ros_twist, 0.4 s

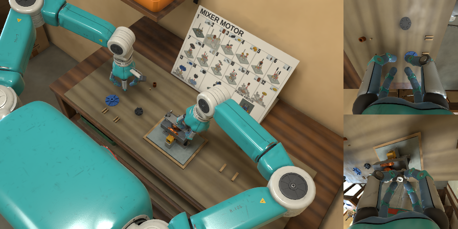R 413 -99 154, 0 27 -96, -87 -48 -13, 24, tips 0 -19 123, 19 0 123, 0 19 123, -19 0 124. L 423 199 120, 1 3 -100, -72 -70 -3, 29, tips 0 21 123, 21 0 123, 0 -21 124, -21 0 123. Base. Camera -55 -352 1034, 45 31 -84, 64 -77 6

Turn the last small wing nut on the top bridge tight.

right_twist: {linear: {x: 0.000, y: -0.001, z: -0.001}, angular: {x: -0.01, y: 0.33, z: -1.27}}
right_gripper: {position: 0.013}
right_thumb: {thumb_x: 0.000, thumb_y: 0.018, thumb_z: 0.000}
right_index: {index_x: -0.012, index_y: 0.000, index_z: 0.001}
right_middle: {middle_x: 0.000, middle_y: -0.013, middle_z: 0.000}
right_ring: {ring_x: 0.014, ring_y: 0.000, ring_z: 0.001}
left_twist: {linear: {x: 0.000, y: 0.000, z: 0.000}, angular: {x: 0.00, y: 0.00, z: 0.00}}
left_gripper: {position: 0.029}
left_thumb: {thumb_x: 0.000, thumb_y: 0.000, thumb_z: 0.000}
left_index: {index_x: 0.000, index_y: 0.000, index_z: 0.000}
left_middle: {middle_x: 0.000, middle_y: 0.000, middle_z: 0.000}
left_ring: {ring_x: 0.000, ring_y: 0.000, ring_z: 0.000}
cmd_vel: {linear: {x: 0.000, y: 0.000}, angular: {z: 0.000}}
